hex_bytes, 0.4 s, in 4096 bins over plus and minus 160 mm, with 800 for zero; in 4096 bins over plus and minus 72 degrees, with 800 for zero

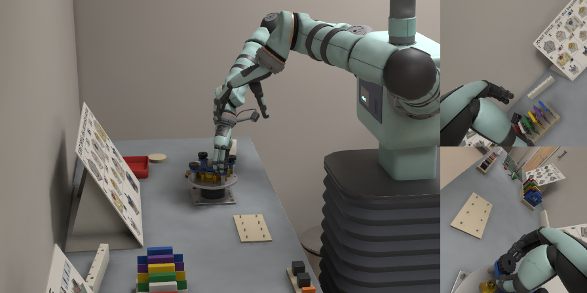R 10 744 1903, -1 100 1, -31 1 -95, 32, tips 13 17 104, 18 62 105, 4 62 105. L 47 455 1462, 0 100 0, 99 0 11, 81, tips 13 10 103, 18 -89 104, 3 -90 105. Base. Camera 859, 0 34 94, 100 0 0

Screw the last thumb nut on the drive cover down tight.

8027FF7FD7FA8033E79878008008008008008008008008008088067FC800800800000800800800800800800800800800800800800
